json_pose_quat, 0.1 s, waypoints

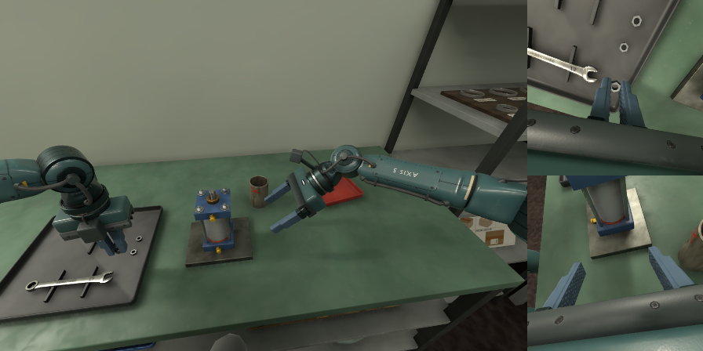R 492 -84 94, -1 77 -64, 100 0 -1, 85. L 445 264 83, 0 1 -100, 17 -98 -1, 12. Base. Camera 115 -11 501, 79 -10 -61, -13 -99 0
{"right": {"position": [0.492, -0.084, 0.094], "rotation": [0.304, -0.641, -0.640, -0.296], "gripper": 0.085}, "left": {"position": [0.445, 0.264, 0.083], "rotation": [0.005, -0.996, -0.087, -0.002], "gripper": 0.012}, "base": [0.000, 0.000, 0.000]}

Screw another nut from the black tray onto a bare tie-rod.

{"right": {"position": [0.492, -0.084, 0.093], "rotation": [0.306, -0.639, -0.639, -0.299]}, "left": {"position": [0.452, 0.243, 0.170], "rotation": [0.005, -0.964, -0.264, 0.002], "gripper": 0.009}, "base": [0.000, 0.000, 0.001]}
